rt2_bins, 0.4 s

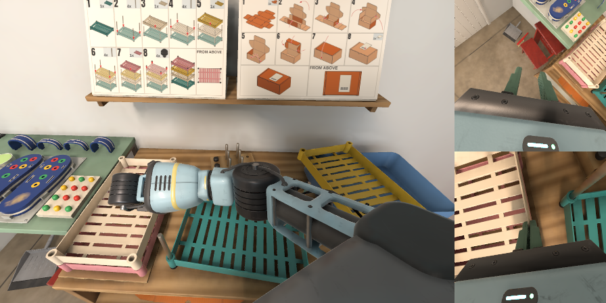R 613 -10 89, 42 -27 -87, -51 -86 2, 3. L 368 494 334, 61 4 -79, 8 -100 0, 35. Base. Head -27 40. Camera 160 -38 631, 68 -35 -64, -45 -89 0

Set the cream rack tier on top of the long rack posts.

0 140 123 163 129 128 143 255 128 128 128 128 128 128 174 128 128 128 128 128
